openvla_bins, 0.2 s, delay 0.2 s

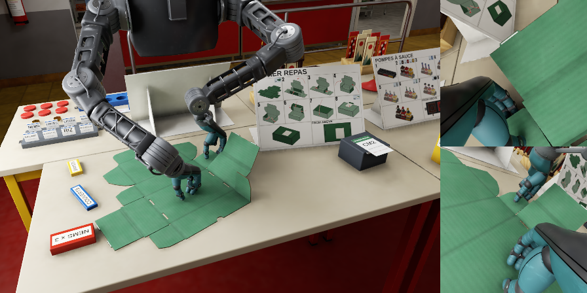R -105 146 1045, 1 87 49, 56 -41 72, 21, tips 16 30 123, 23 65 123, 6 66 123, -10 41 64. L -29 31 1224, -22 92 33, -76 5 -65, 29, tips 15 -24 124, 23 -68 125, 6 -69 125, -10 -40 66. Base. Camera 1474, -3 -86 -51

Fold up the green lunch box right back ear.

128 128 128 128 128 128 74 128 128 128 128 128 128 128 128 128 128 128 128 128 128 128 128 128 128 80 128 128 128 128 128 128 128 128 128 128 128 128 128 128 128
